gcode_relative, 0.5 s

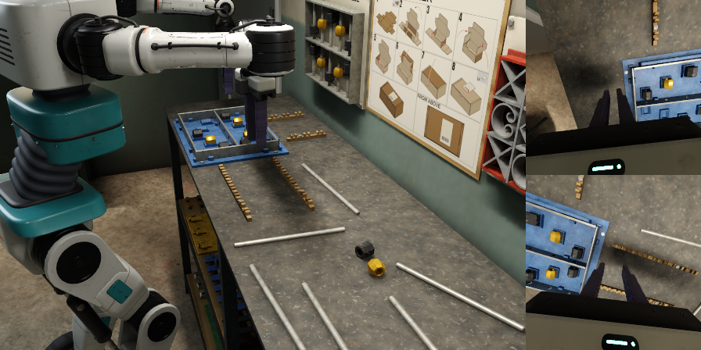R 413 -238 78, 0 0 -100, -26 -97 0, 42. L 625 146 81, -1 0 -100, -42 -91 0, 17. Base. Camera -365 -1151 552, 59 68 -43, 75 -67 -2

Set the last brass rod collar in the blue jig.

T1 G91 G1 X-33.8 Y-112.7 Z4.9 A0.1 B0.1 C17.4 S41.6
